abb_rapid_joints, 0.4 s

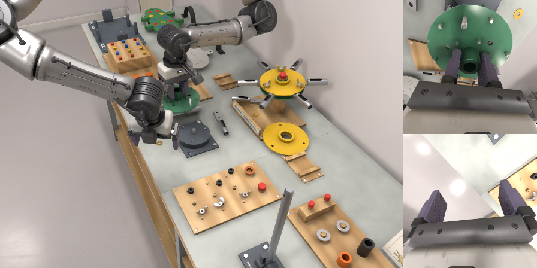R joints 39 68 -77 110 75 -64 -89, 338 -343 135, -16 20 -97, 78 63 0, 94. L joints 32 -6 -92 97 33 -100 87, 202 -157 126, 0 0 -100, -22 -98 0, 33. Torso joints 505. Base. Camera 883 -707 756, -53 51 -68, 69 72 0
T_ROB_R: MoveAbsJ [38.6,67.9,-76.8,110.3,75.1,-63.7,-88.7], vmax, fine, tool0;
T_ROB_R: g_MoveTo 94.0;
T_ROB_L: MoveAbsJ [32.2,-5.6,-92.4,97.5,33.0,-99.9,86.6], vmax, fine, tool0;
T_ROB_L: g_MoveTo 32.9;
Set_torso [505.1];
Set_base [0.0,0.0,0.0];

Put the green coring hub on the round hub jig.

T_ROB_R: MoveAbsJ [38.4,68.1,-76.9,110.4,75.0,-63.6,-88.7], vmax, fine, tool0;
T_ROB_L: MoveAbsJ [32.1,-5.7,-92.4,97.8,33.0,-100.2,86.8], vmax, fine, tool0;
T_ROB_L: g_MoveTo 1.1;
Set_base [67.0,-23.4,2.8];
